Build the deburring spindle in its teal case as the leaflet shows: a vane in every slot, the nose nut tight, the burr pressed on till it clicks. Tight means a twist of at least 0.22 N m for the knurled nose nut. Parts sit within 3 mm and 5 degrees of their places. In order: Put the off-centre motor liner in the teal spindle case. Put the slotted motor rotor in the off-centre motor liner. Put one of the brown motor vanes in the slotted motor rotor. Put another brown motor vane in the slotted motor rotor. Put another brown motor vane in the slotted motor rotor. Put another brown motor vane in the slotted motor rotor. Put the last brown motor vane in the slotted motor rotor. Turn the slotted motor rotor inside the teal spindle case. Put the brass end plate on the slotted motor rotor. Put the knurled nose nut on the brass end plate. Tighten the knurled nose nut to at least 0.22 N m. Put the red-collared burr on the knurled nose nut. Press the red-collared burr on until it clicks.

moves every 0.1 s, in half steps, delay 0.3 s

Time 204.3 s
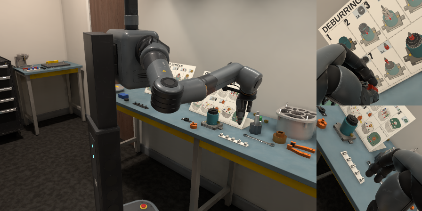C520 R586602493500600500534500594071t517503624i527590625m506590624r487540566e503557426 L474612729509599511441514420007t517465623i524443624m506441625r486458556e397570637

L578496398497506500500
L578500398498506499500
L578500398498506499500e523524499
L576500397498506499500e528522505
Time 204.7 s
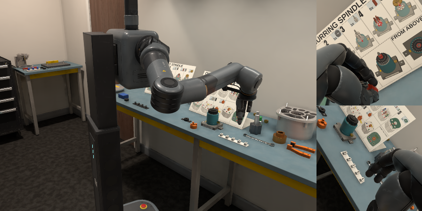C520 R586602493500600500534500594071t517503624i527590625m506590624r487540566e503557426 L491610708509599510438513422007t517465623i524443624m506441625r486458556e397575633

L575500399499506502500
L577500400497506500500
L577500400498506499500
L575500399498506499500t506466483m500520488r500499500
